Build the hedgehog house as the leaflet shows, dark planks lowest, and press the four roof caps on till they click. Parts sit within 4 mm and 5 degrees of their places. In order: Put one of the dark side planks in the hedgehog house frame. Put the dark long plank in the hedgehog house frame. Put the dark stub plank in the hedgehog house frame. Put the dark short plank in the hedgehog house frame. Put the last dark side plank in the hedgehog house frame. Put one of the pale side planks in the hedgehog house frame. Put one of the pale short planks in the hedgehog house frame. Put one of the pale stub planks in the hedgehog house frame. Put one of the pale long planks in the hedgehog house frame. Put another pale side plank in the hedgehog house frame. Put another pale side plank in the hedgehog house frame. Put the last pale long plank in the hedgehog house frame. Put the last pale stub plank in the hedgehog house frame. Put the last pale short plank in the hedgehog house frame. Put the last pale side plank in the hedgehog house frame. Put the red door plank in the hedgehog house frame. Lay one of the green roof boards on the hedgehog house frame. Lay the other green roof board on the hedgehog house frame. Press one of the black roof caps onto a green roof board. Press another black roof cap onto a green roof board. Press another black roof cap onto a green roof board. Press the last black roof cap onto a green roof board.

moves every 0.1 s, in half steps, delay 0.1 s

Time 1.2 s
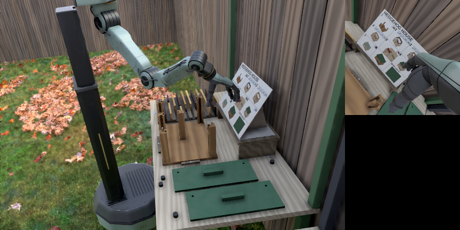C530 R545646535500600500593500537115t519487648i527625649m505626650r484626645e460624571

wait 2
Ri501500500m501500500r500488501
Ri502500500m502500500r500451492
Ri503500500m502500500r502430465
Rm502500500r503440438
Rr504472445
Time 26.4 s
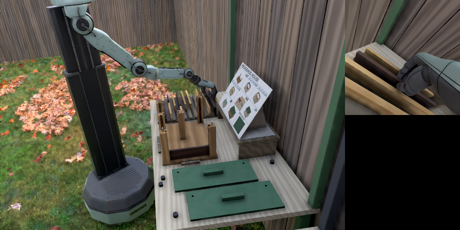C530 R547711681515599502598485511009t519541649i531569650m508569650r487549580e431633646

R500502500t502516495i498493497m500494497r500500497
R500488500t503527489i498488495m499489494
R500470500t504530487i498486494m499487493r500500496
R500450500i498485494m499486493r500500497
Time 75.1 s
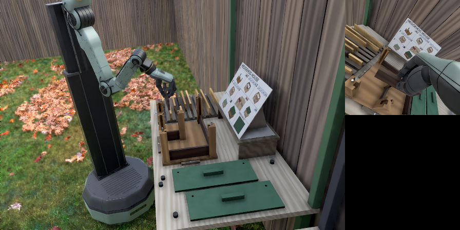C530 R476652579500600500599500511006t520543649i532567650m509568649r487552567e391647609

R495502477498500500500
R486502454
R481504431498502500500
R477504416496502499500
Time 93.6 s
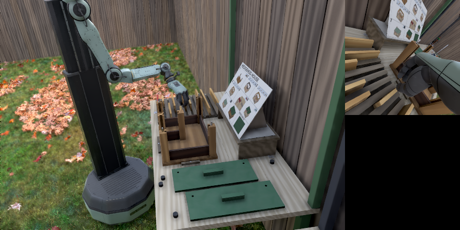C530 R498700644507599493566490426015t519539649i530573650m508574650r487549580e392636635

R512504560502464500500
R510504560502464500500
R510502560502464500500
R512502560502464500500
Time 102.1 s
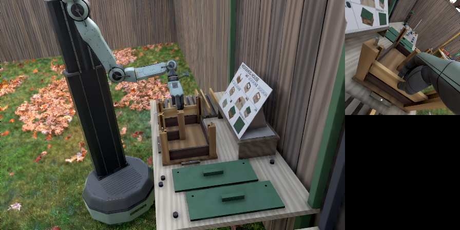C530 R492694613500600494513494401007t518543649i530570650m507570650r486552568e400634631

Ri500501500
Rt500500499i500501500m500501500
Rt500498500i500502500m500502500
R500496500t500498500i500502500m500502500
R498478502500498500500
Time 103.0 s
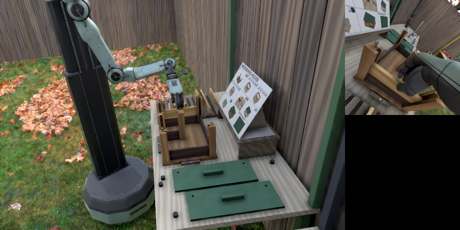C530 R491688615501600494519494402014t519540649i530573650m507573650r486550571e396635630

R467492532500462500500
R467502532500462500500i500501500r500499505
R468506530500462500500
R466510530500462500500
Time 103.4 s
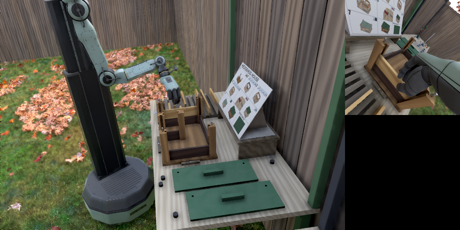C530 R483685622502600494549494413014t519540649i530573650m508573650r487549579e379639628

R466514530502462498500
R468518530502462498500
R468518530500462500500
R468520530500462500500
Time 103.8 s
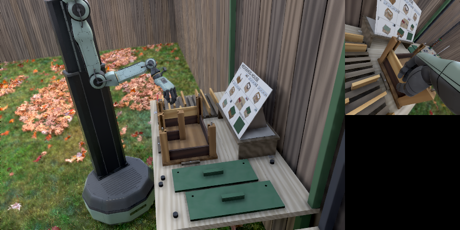C530 R477688628504600495569494428014t519540649i530573650m508573650r487549580e368639625

R468522530502462500500
R468522530502462498500
R468522530500462498500
R466522530500464500500
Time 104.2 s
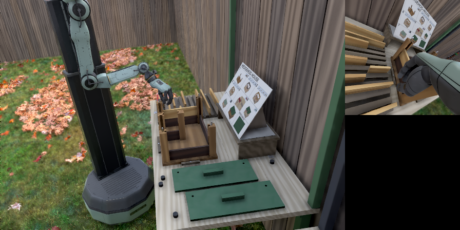C530 R470692635506600496588493452014t519540649i530573650m508573650r487549580e356639621

R468522530502464500500
R468522530502462500500
R468522528502462500500
R468526528502462498500
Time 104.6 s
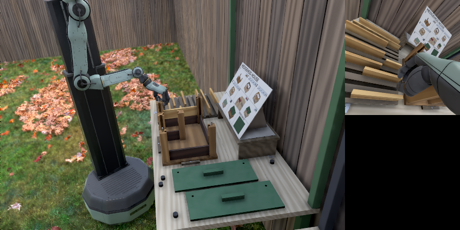C530 R461698643507600498598493483014t519540649i530573650m508573650r487549580e345636617

R468534528502464498500
R475544523502472500500
R484550516502480500500
R491546507
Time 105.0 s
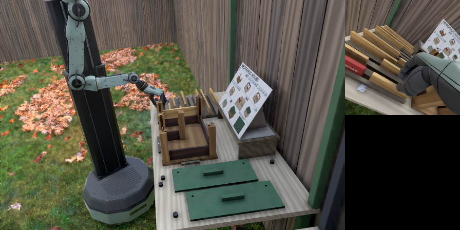C530 R456704648508600500600492506014t519540649i530573650m508573650r487549580e341635616

R498534502500496500500
R500518500
hold
hold
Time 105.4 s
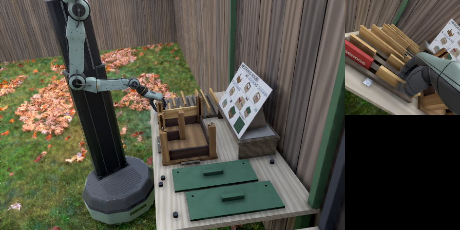C530 R455712649507600500599493511014t519540649i530573650m508573650r487549580e341635616

R500500500t500501500i500498500m500498500
R500502500t500505500i500495500m500495500
Rm500495500
Rt500505500i500495500m500494500
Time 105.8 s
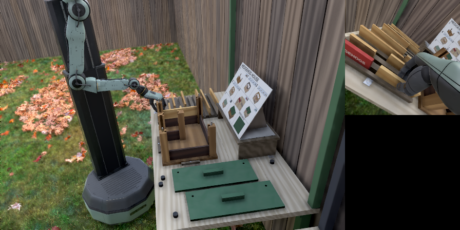C530 R455712649508600500599492511010t519541649i530570650m508570650r487549580e341635616

Rt501506498i500497499m500497498
R500498500t502517494i499493497m499492496r500500497
R500486500t503528489i498488495m499488493r500500496
R500468500t504530487i497486494m499486492
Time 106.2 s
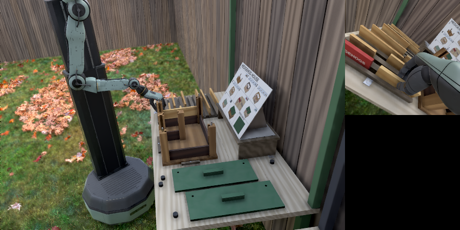C530 R455711649508600500599492511006t519543648i531569650m508569650r487549577e341635616

R500452498m499485493r500500497
R505436497i497485494r500500497
R512418489r500500497
R517404482r500500497
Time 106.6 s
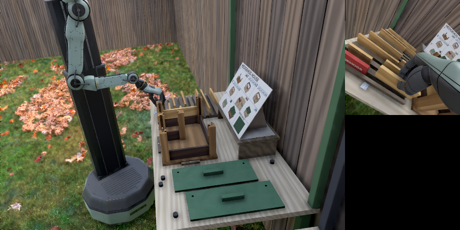C530 R455699648508600501599492511006t520544648i530569650m508569650r487549574e339635616

R519398478t503529488r500501497
R521398477
R524398475r500501497
R526400471
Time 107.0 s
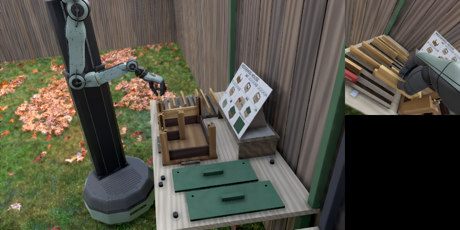C530 R460674643508600501599492511006t519544648i530569650m508569650r487550570e343636621

R538416459498500502500
R550436442r500501498
R560462428
R566484418498500500500
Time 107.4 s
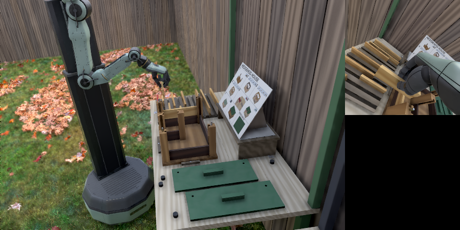C530 R470659631507600500599493511006t519544648i530569650m508569650r487551567e358639625

R566494414
R562494414496500499500
R559494411
R553494406
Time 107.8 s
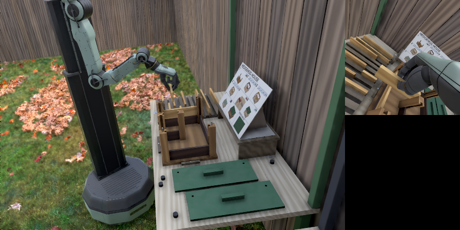C530 R483658613507600499599493512006t519544648i530569650m508569650r487551567e371639624

R544494403496502499500
R534494400
R520492398496500499500
R504492396
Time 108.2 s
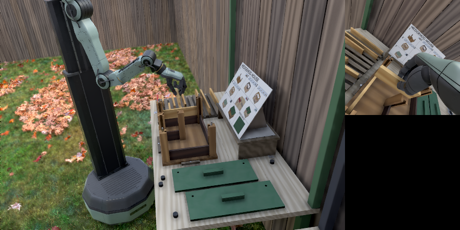C530 R492657588507600497599493512006t519544648i530569650m508569650r487551567e388637615

R482492399496500497500
R465492402
R448494408496500499500
R437494415494500501500
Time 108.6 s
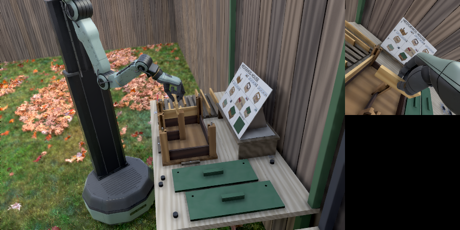C530 R485656566508600495599492512006t519544648i530569650m508569650r487551567e389636608

R430494424
R430494434
R442494450498502500500
R459496464
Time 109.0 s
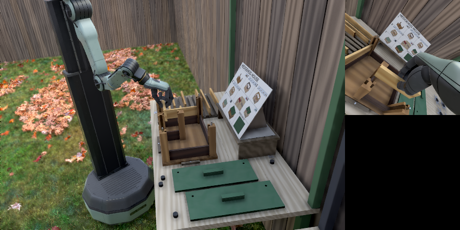C530 R472654552509599493599492512006t519544648i530569650m508569650r487551567e386636605

R478500483498500502500
R495500495
hold
hold
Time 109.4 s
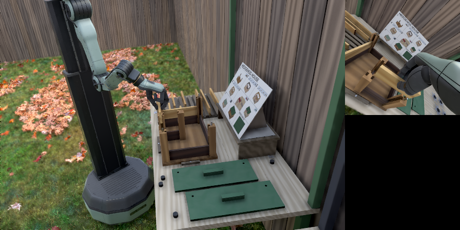C530 R468654548509599492599492512006t519544648i530569650m508569650r487551567e384636604

R500516500500500502500
R502530500500498502500
R502534500500498502500
R500530500
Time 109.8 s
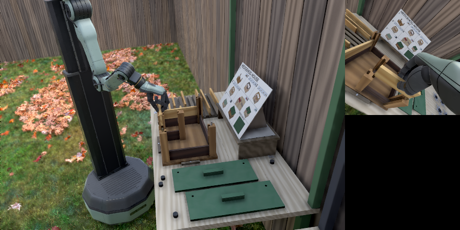C530 R468658548508599492599494513006t519544648i530569650m508569650r487551567e384636605

R500524500
R500518500
R499514504
R499508506
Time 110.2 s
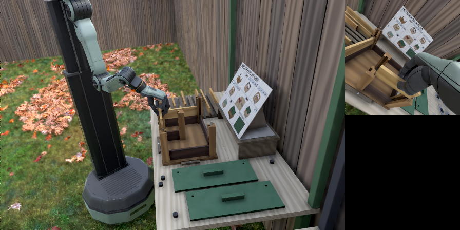C530 R468664549507599492599494513006t519544648i530569650m508569650r487551567e383637607

R500508502504500501500
R501510496510500501500
R499514492512500502500
R501516492510500501500
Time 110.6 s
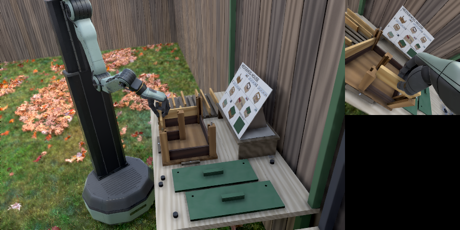C530 R468667548506600498599494513006t519544648i530569650m508569650r487551567e384636605

R501520496506500501500
R498522498
R498514498
R500504500
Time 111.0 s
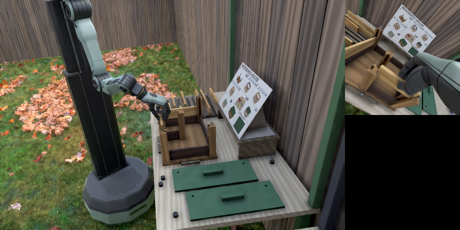C530 R468671547506600501599494512006t519544648i530569650m508569650r487551567e384636604

hold
hold
R500518500
R500540500
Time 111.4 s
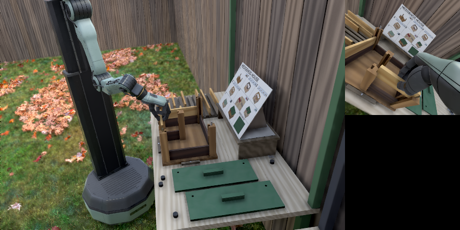C530 R468672548506600500599494512006t519544648i530569650m508569650r487551567e384636605

R500560500
R500570500
R500570500
R500564500t502522492i498489496m499488494r500501500
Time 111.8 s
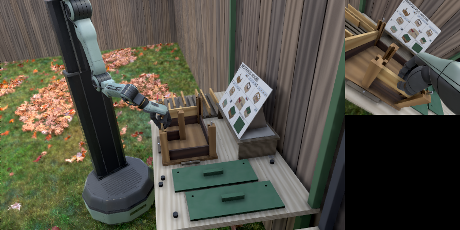C530 R468687548506600501599494513006t519544648i530569650m508569650r487551567e383637606

R498548500t501507498i499496499m500496498r500501500
R498530500t500499500i500501500m500501500r500499500
R500514500r500499500
Ri500501500m500501500
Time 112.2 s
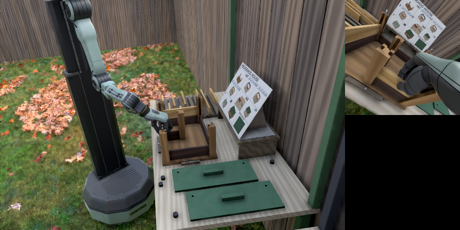C530 R468695547506600501599494512009t519542649i530570650m508570650r487551567e382637606

R500502500t500500499i500501500m500501500
Rt500498500i500503500m500502500
R500498500t500498500m500502500
R500480502
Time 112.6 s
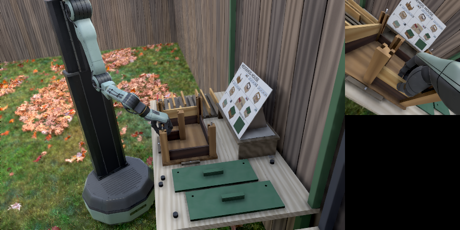C530 R468695547506600500599494512012t519541648i530572650m508572650r487551567e382637606

R501458504i500499500m500501500r500499504
R504436517i500499500r500499506
R508420533r500500508
R513420552r500499507
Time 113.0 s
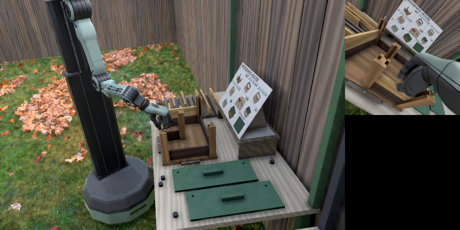C530 R469684550506600500599494512014t519540648i530572650m509573650r487550572e382637607

R519430569r500499506
R522452586
R525476598502500500500
R526494603r500500501
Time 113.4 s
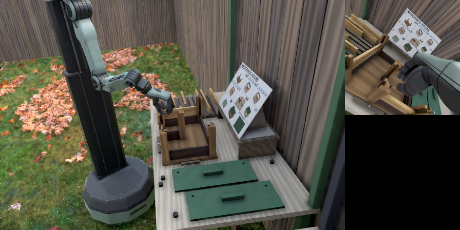C530 R474670570506600500599494512014t519540648i530572650m509573650r487549579e379638615

R524508602502500498500
R525520600
R525526598
R525530596
